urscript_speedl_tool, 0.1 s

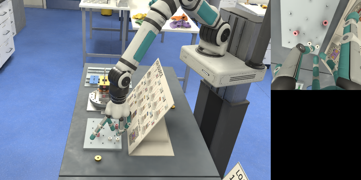R -21 720 899, 0 100 1, 84 1 -55, 22, tips 0 -19 147, 108 -35 133, 11 16 147, -11 16 146, -113 -36 129. Base. Camera 793, 4 50 87, 100 -8 0

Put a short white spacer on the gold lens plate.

speedl(in_tool([0.003, 0.007, 0.015, -0.04, -0.01, -0.04]), a=5)
rq_move(219)
set_thumb([0.000, 0.000, 0.000])
set_index([0.000, 0.000, 0.000])
set_middle([0.000, 0.000, 0.000])
set_ring([0.000, 0.000, 0.000])
set_little([0.000, 0.000, 0.000])
set_base([0.000, 0.000, 0.00])
